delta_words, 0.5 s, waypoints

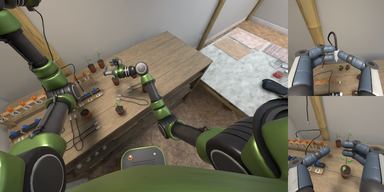R -228 497 519, -78 17 60, 61 0 80, 27, tips 0 -23 130, 12 21 131, -12 21 131. L -436 173 540, -49 34 80, 86 8 50, 5, tips 0 12 128, 12 -10 131, -12 -10 130. Base. Camera 1608, 0 86 51, 100 0 0

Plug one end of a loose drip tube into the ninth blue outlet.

R right 1 down 23 close 1t500500500i500500500m500500500 L right 103 away 33 cw 3 tipright 1 close 5t500495497i500505497m500505498 B500500500
